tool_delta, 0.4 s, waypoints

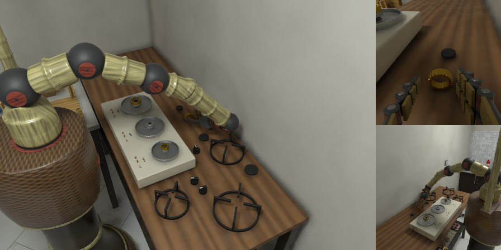R 10 964 1174, -58 44 69, 77 1 64, 58. Base. Camera 1008, -1 66 76, 100 1 0

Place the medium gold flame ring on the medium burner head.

R499502518496500502500 B500500500
